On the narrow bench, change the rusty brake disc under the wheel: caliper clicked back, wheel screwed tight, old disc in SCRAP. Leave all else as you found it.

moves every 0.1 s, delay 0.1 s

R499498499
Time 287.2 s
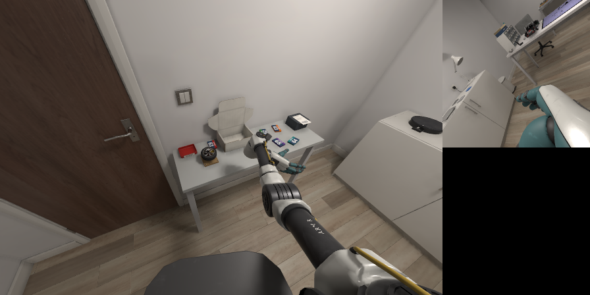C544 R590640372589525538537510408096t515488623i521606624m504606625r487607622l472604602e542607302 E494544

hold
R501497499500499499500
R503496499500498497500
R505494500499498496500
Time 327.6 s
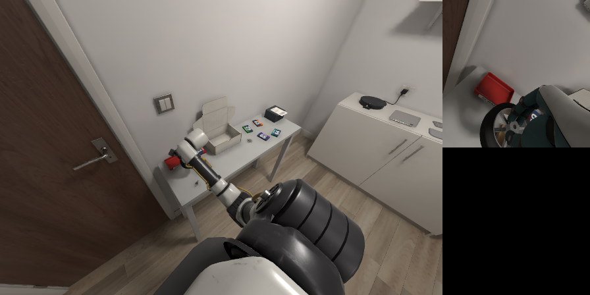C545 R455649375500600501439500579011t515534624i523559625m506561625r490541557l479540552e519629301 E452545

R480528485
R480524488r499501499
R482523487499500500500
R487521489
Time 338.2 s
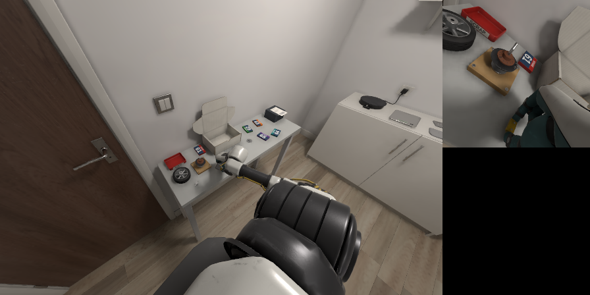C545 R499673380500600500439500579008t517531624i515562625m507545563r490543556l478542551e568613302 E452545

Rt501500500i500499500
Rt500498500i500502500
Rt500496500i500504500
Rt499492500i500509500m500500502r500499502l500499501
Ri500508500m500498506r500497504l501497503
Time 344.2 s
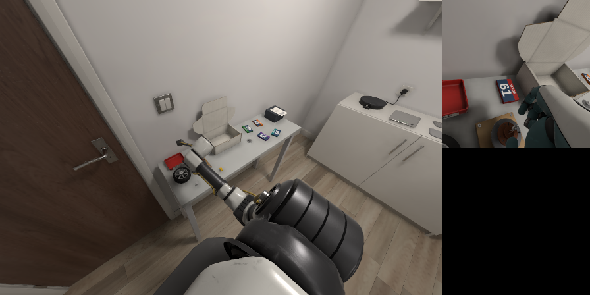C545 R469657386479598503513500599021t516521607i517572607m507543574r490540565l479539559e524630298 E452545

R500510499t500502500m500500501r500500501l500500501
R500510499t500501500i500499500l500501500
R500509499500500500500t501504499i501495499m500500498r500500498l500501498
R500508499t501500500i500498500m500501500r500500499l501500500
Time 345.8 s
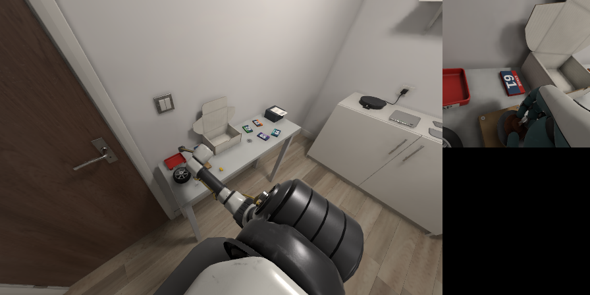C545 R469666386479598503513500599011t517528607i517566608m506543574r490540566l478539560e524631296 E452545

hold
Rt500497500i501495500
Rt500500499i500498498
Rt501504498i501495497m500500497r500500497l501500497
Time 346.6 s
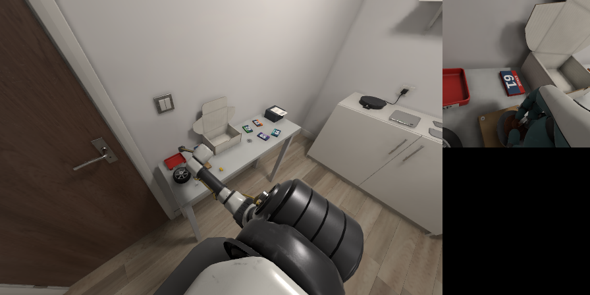C545 R469666386479598503513500599006t518531606i518561608m506543571r490540563l479539557e524631296 E452545

R500475499t500507497i502490495m500500497r500500497l500500498
R499472499500500500500m500500497r500500497l500500498
R498473499t500504498i501492496m500500497l500500498
R495473500t500502499i501494497m500500497r500501497l500501498
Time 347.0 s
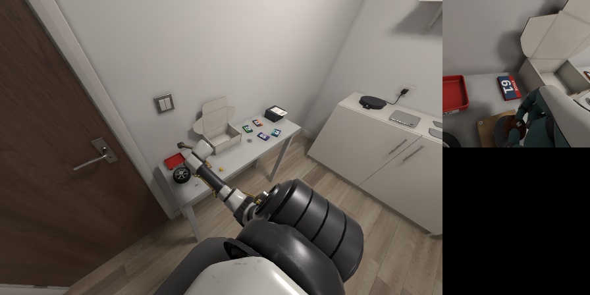C545 R469658386479598503513500599006t518531606i518561609m506543567r490540559l479539554e524630298 E452545

R485481501m500501498
R471493504l500501499
R459506506r499502500l500501499
R450511507
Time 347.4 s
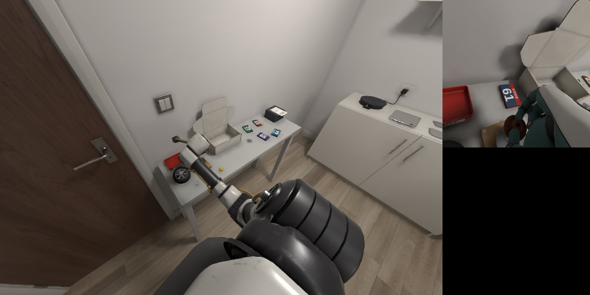C545 R463652387479598503513500599006t518531607i518561609m506544564r491541557l479540552e517629300 E452545

R447514507r499501500
R448514507t500504498i502493496m500501499r500501499
R454516506i502492495
R463519505t500505497i501491495
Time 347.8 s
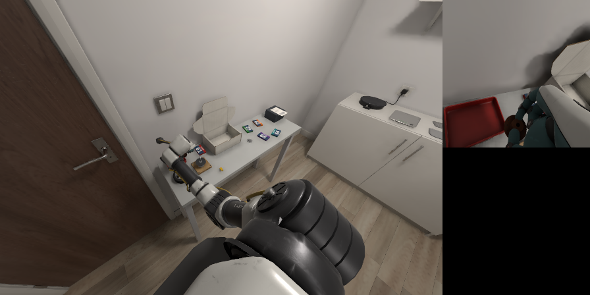C545 R441659391480598502513500599007t518531607i519561608m506545564r490543557l478541552e493622301 E452545

R473520504t500506497i501490495l500501499
R482517502t500507497
R490510501
Rt500506497i502491495
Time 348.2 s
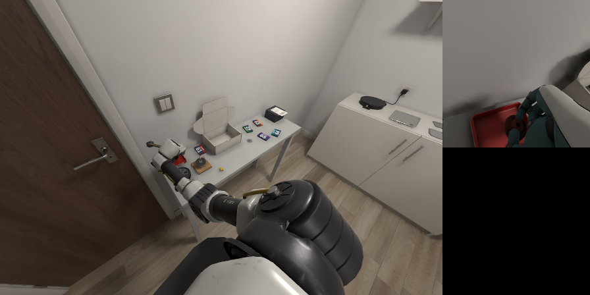C545 R430667393480598502513500599007t518531607i518561608m506545563r490543556l478542551e486617303 E452545

Rt499503498i501494497m500500499r500500499
Rt499502498m500499500
Rr500500501l501499501
Rm500500501
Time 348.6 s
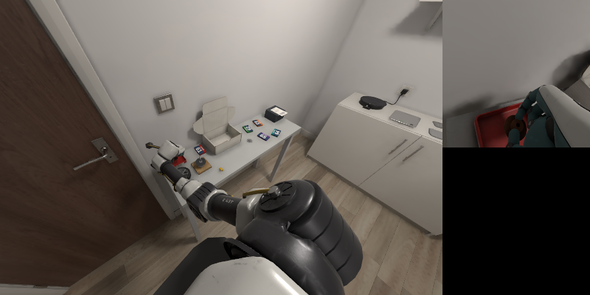C545 R430668393479598503513500599007t518531607i518561608m506545563r490543556l478542551e486617303 E452545

Rm500500501
hold
hold
R501497499
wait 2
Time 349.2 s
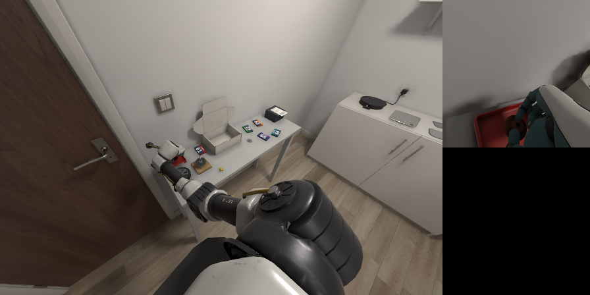C545 R430668393479598503513500599007t518531606i518561608m506545564r490543557l479541552e486617303 E452545

hold
R500501499
R500504498
R500508498
R500511498
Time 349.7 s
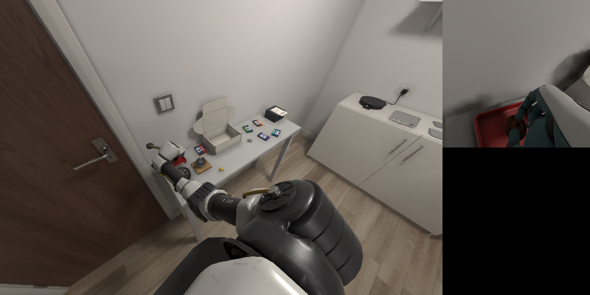C545 R430670393480598503513500599007t518531606i518561608m506545564r490543557l479541552e486617303 E452545

R499513499
R500512498
R500509498
R500506499
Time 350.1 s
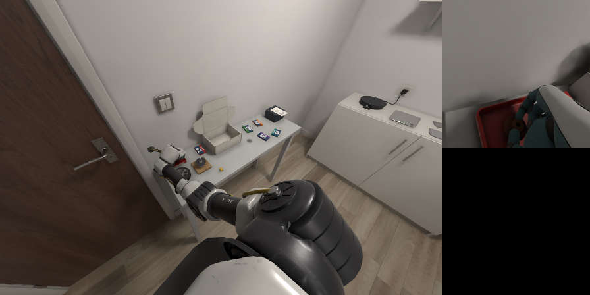C545 R430675393479598503513500599007t518531606i518561608m506545564r490543557l479541552e485616303 E452545

hold
R500499499
hold
hold
Rt499501499i501495498
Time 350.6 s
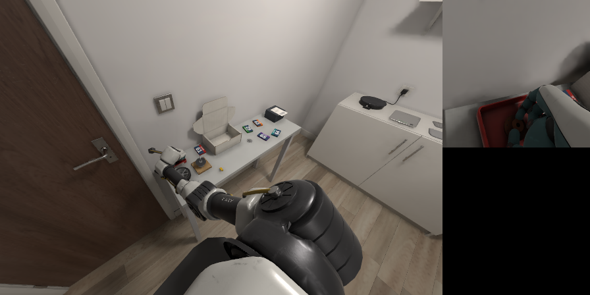C545 R430676393479598503513500599007t518531606i518561608m506545564r490543557l479541552e485616304 E452545

Rt500500499i500498499
Rt500499500i500501500
Rt500497501i500503500
Rt500498500
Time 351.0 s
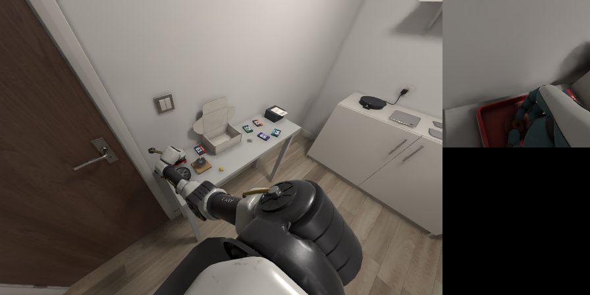C545 R430676393479598503513500599008t517530607i518562609m506545564r490543557l479541552e485616304 E452545

hold
R500497499
R500489499t500501500i500501500m500499503r500498502l500499502
R501480499m500500506r500498504l500499504
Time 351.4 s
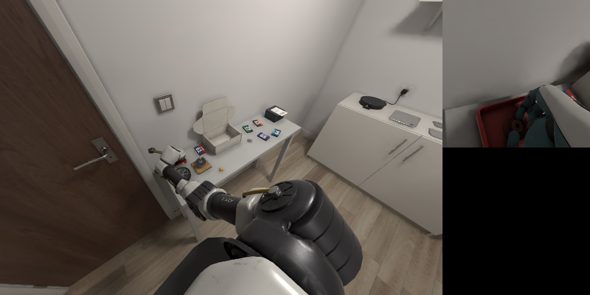C545 R430675393479598503513500599011t517529606i518564609m506544565r490542558l478541552e485616303 E452545

R504475498501501500500i500500499m500499507r500500504l500499503
R508473497502501499500m500500506r500500504l501498503
R517469497505502498500m500500504r500500503l501498503
R527466496508503498500
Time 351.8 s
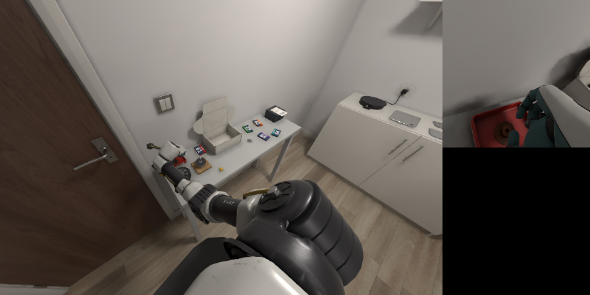C545 R433664393480598506515497599010t517529607i518564608m506544573r490541563l479538557e489619301 E452545

R538466495511504498500m500500502r500500502l500500502
R545467494512504498500m500500501
R552474494512505497500r500500502
R555482493512505497500r500499501l500501501
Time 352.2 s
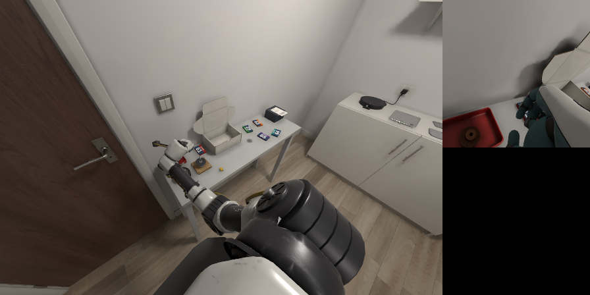C545 R447653392483596520519483597009t517530607i518564608m506544574r490541565l479538558e498626296 E452545

R556487493512505498500r500499501
R557488492512505498500
R556492491509510499500
R555497490505514501500
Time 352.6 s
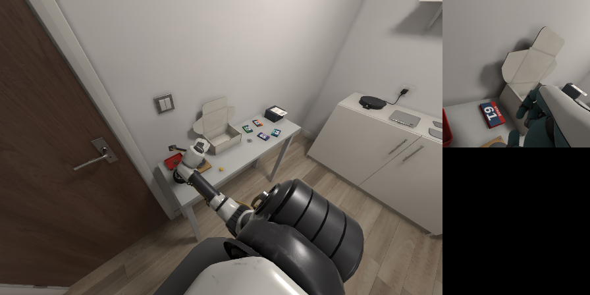C545 R470648390488592537525467591009t517530606i518564608m506544574r490540566l478539559e517633290 E452545

R549505495502515504500
R542511500500513505500
R531512504499509505500
R520508503499506503500
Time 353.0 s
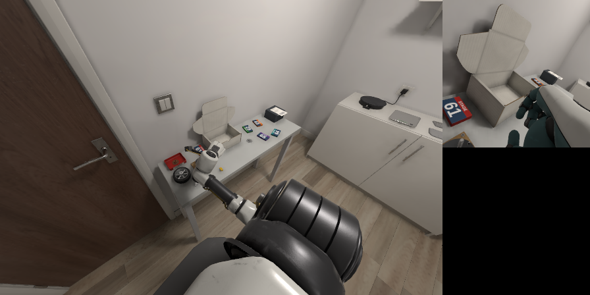C545 R491651389490591541545467583009t517530606i518564608m506544574r490540566l478539559e537632290 E452545

R510503502
hold
hold
R499499499
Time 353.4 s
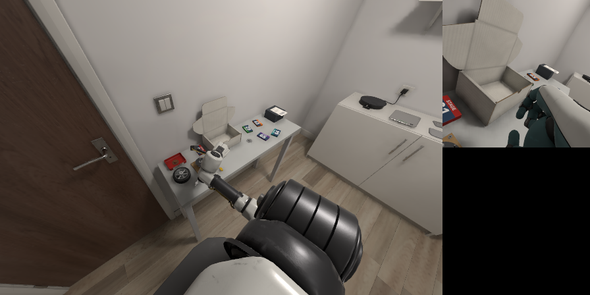C545 R493653389490591541547468582009t517530606i518564608m506544574r490540566l478539559e539631290 E452545

hold
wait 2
R498499499
hold
hold
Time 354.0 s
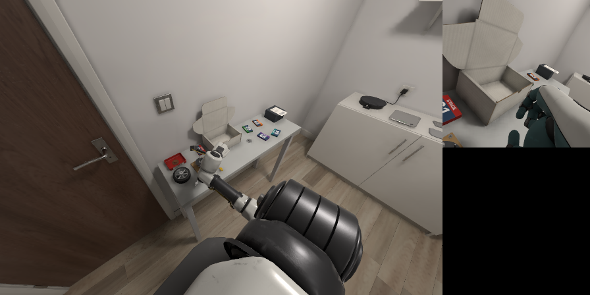C545 R493653389490591541547468582009t517530606i518564608m506544574r490540566l478539559e539632290 E452545

hold
B500498500
B499494500
B497487500
B496480500
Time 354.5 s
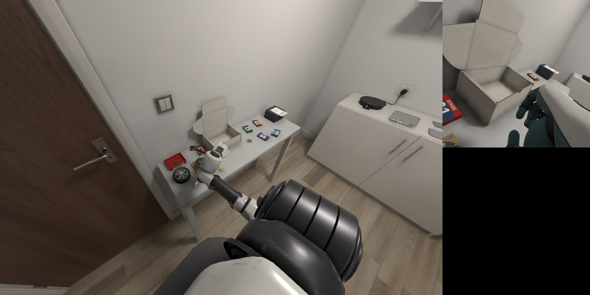C545 R493653390490591541547468582009t517530606i518564608m506544574r490540566l478539559e540632291 E452545

B495473500
B494467500
B492461500
B491458500
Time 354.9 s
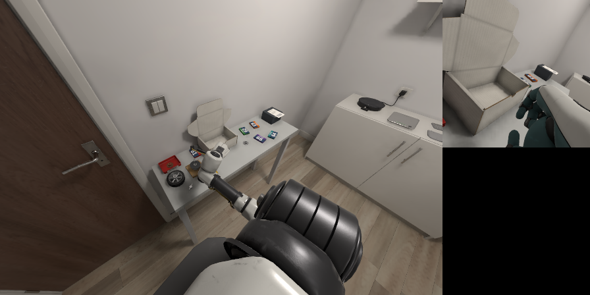C545 R494653390490591541547468582009t517530606i518564608m506544574r490540566l478539559e540631291 E452545

B491456500
B491455499
B491454499
B491455500
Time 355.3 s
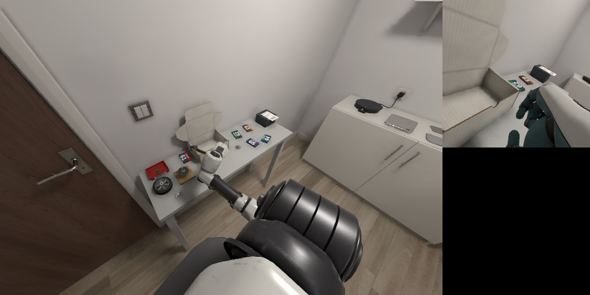C545 R493653390490591541547468582009t517530606i518564608m506544574r490540566l478539559e541632292 E452545

B492457500
B492460500
B493465500
B494469500
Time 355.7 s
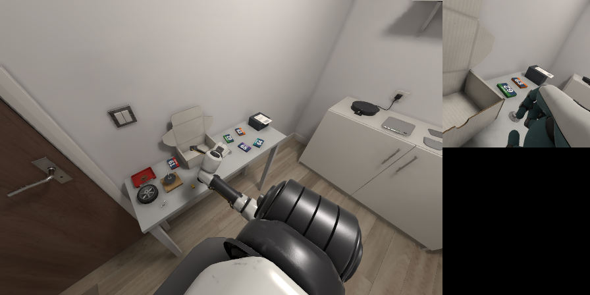C545 R493653389490591541547468582009t517530606i518564608m506544574r490540566l478539559e540632290 E452545

B496476500
B497482500
B498490500
hold
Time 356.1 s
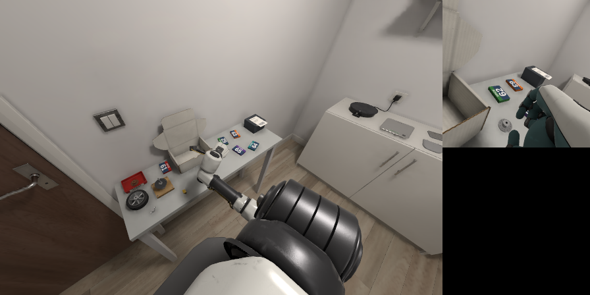C545 R492653389490591541547468582009t517530606i518564608m506544574r490540566l478539559e538632289 E452545

hold
R502505507496498501500t500497500i500502500 B500500500
R507514518491497502500t499495500i499505500
R513522529486495503500i499504500
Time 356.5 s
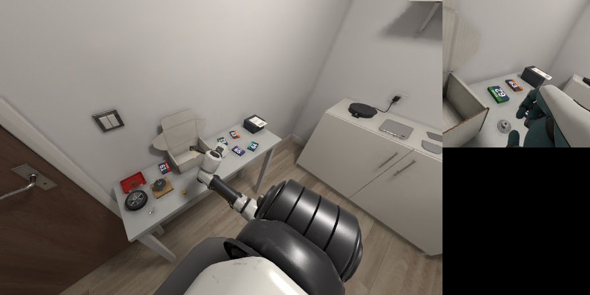C545 R494654391489592538546471584011t517528606i518566608m506544574r490540566l478539559e541630294 E452545

R514525531484495503500t500498500
R512523528485495503500
R509520523487495503500
R507515517490496502500
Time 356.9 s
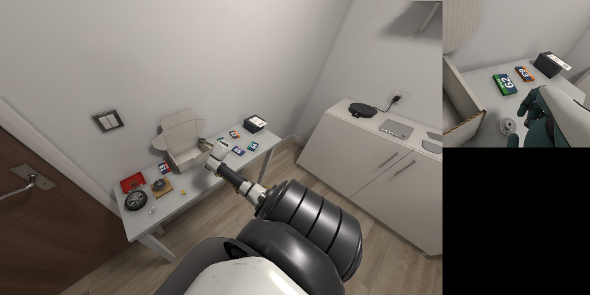C545 R498664401484597519542489590016t517525606i517569608m506544574r490540566l478539559e542625303 E452545

R505510511493498501500
R502504505
hold
R500499499
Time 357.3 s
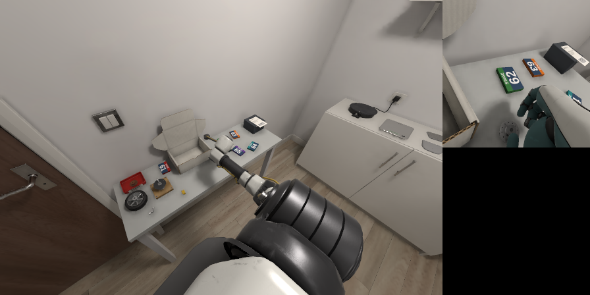C545 R500669406481598508539500592016t517525606i517569608m506544574r490540566l478539559e541622309 E452545

hold
hold
R500501499
R500504499
R500508499
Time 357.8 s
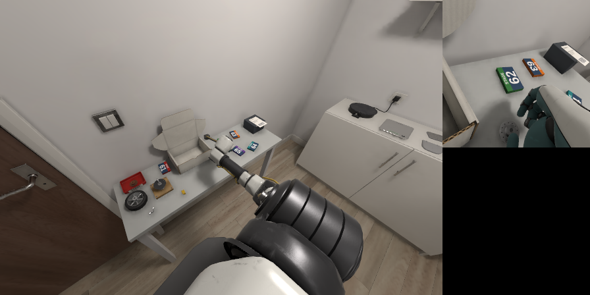C545 R500670406481598508539500592016t517525606i517569608m506544574r490540566l478539559e541622309 E452545

R500510499500499500500
R500513499
R500512499
R500510499
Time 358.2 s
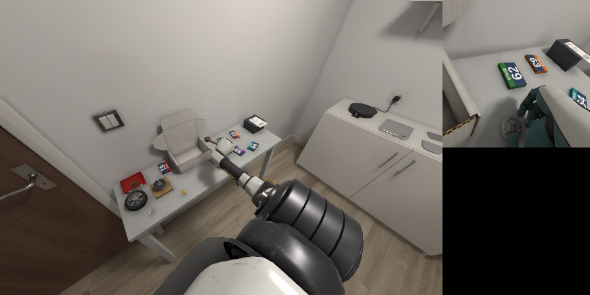C545 R500674406481598508538500593016t517525606i517569608m506544574r490540566l478539559e540623308 E452545

R500506499
hold
hold
hold
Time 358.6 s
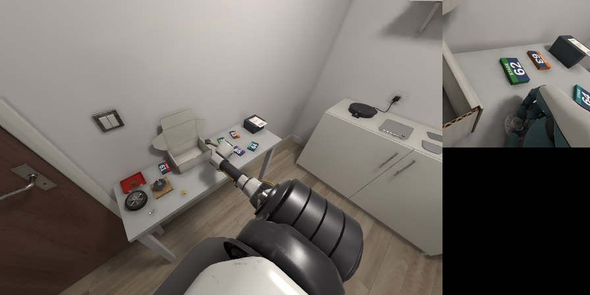C545 R500678406481598508538500592016t517525606i517569608m506544574r490540566l478539559e538624307 E452545

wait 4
Rt500505500i500495500
hold
Ri500495500
Ri500495500
Rt500501500i500495500
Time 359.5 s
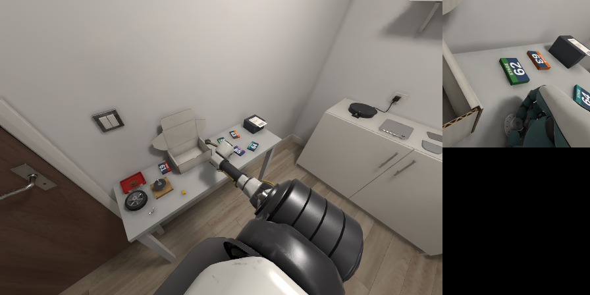C545 R500678406481598508538500592009t517530606i518564608m506544574r490540566l478539559e538624307 E452545

Rt500499500i500499500
Rt500501498i500497498m500500499r500500499
Rt501505497i501494496m500500497r500500497l501500497
Rt501508496i502492495
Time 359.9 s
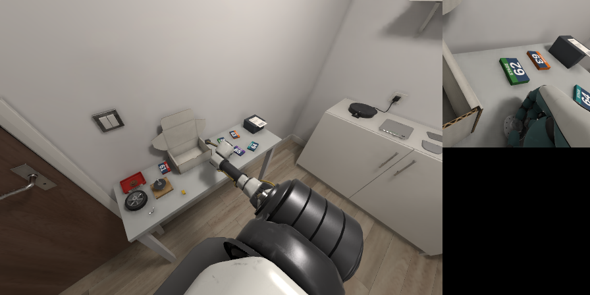C545 R500678406481598508538500592008t517530606i518562608m506544573r490540565l478539559e538624307 E452545

Rm500500497r500500497
R499493499t501509497i502491496m500500497r500500497l501500498
R499485497501501500500m500500497l501500498
R497478492504502500500i501490496m500500497r500500497l500500498
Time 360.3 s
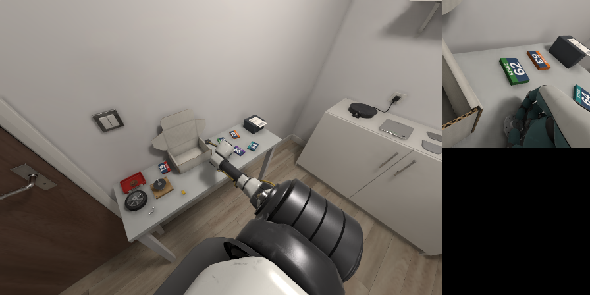C545 R500677406481598508538500592006t518531606i519562608m506544569r490540561l479539556e539623307 E452545

R493474484508503499500m500500497l500500498
R489470476512504497500m500500497r500501497l500500498
R486465470515505497500
R486465470515505497500m500500497l500501498
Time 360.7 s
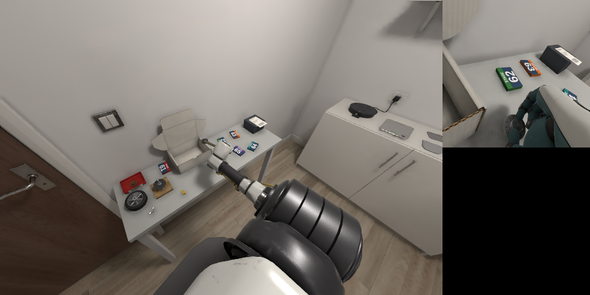C545 R498668401483597518542490590006t518531606i518561608m506544566r491540559l479539553e542626302 E452545

R488468472514505497500t500508496m500501498r499501498
R490475479511504498500
R493483486507503499500
R496489492504501499500m500501499r500502499l500501499
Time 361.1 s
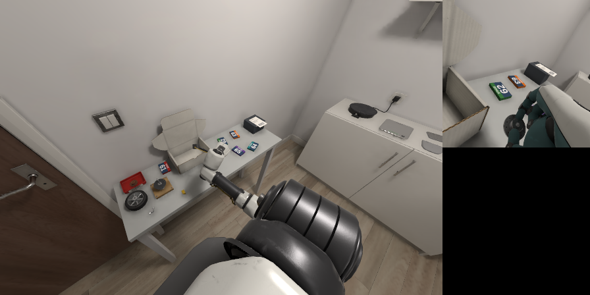C545 R494655391489592538547472584007t518531606i518561608m506544563r490542556l479540552e540631292 E452545

hold
R499498498501500500500
hold
hold
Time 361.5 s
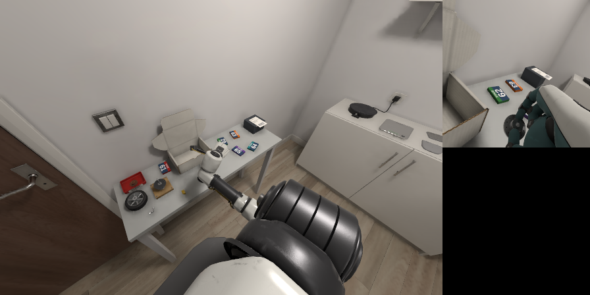C545 R493653389489590541548468582007t518531606i518561608m506545562r490543556l478541551e539632290 E452545

hold
hold
R499499500
hold
hold
R499499499
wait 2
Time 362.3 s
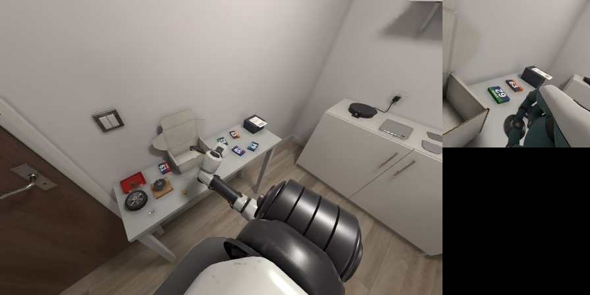C545 R493653390489590541548468582007t518531606i518561608m506545562r490543556l478541551e539632290 E452545

hold
B501507500
B503519500
B506533501
B509544501
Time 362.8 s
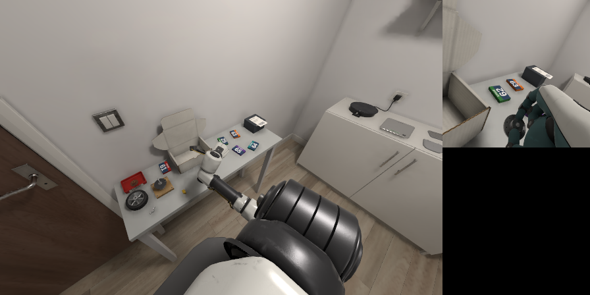C545 R491653388489591541548469582007t518531606i518561608m506545562r490543556l478541551e534632286 E452545

B510554501
B511561501
B512565501
B512564501
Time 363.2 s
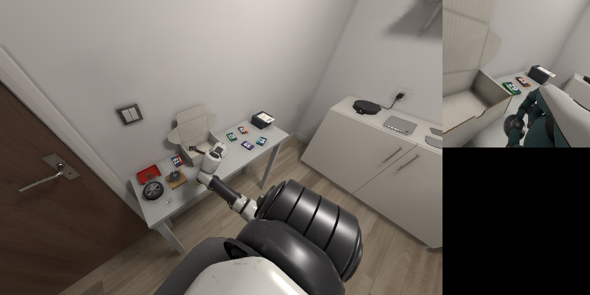C545 R492653389489590541548468582007t518531606i518561608m506545562r490543556l478541551e535632287 E452545

B511561501
B510554501
B509546500
B507534500
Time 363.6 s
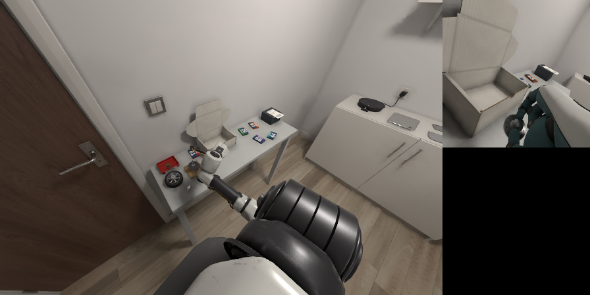C545 R493653390490590541548468582007t518531606i518561608m506545562r490543556l478541551e540632291 E452545

B504522500
hold
hold
hold
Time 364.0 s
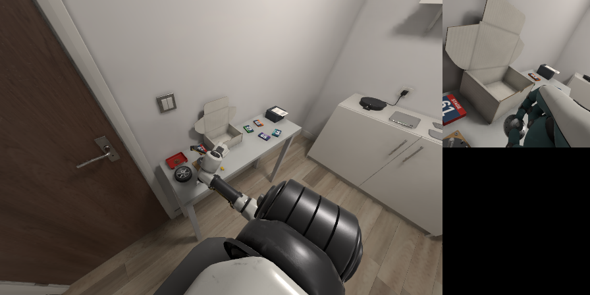C545 R494653390490590542548468582007t518531606i518561608m506545562r490543556l478541551e541632291 E452545

hold
hold
hold
hold
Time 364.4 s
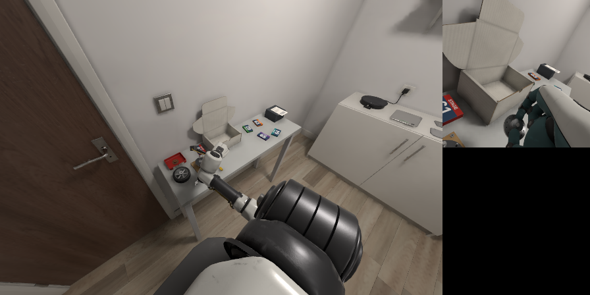C545 R492653389489590541548468582007t518531606i518561608m506545562r490543556l478541551e538632290 E452545

hold
hold
hold
R498498499499499500500
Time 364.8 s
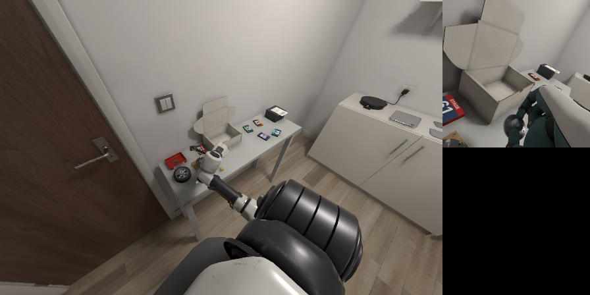C545 R493653390489590541548468582007t518531606i518561608m506545562r490543556l478541551e539632290 E452545

R487495498495495500500
R475491498491489500500
R462489498486484501500
R456489498483481501500
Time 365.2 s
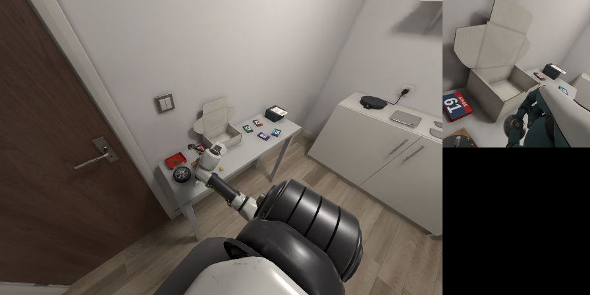C545 R488652389487593535542474587007t518531606i518561608m506545562r490543556l478541551e536632292 E452545

R458493498483481501500
R466499498485484501500
R479506498490489501500
R490509498495494500500
